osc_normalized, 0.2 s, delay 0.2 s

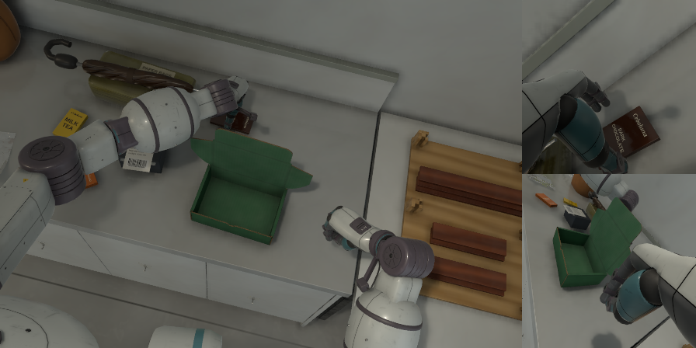R 424 -490 201, 11 8 -99, 78 61 13, 0, tips 18 58 148, 30 61 153, 5 62 153. L 852 -206 63, 3 3 -100, -98 21 -2, 97, tips 21 1 153, 30 -117 155, 6 -117 154. Base. Camera 31 -229 1342, 43 -5 -90, 7 -99 9

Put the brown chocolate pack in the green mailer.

[0.000, 0.000, 0.000, 0.000, 0.000, 0.000, 0.99, -0.011, -0.077, 0.030, 0.003, 0.052, 0.028, -0.005, 0.029, 0.020, -0.001, -0.002, -0.099, 0.000, 0.000, 0.000, -0.62, 0.000, 0.000, 0.000, 0.000, 0.000, 0.000, 0.000, 0.000, 0.000, 0.000, 0.000, 0.000]
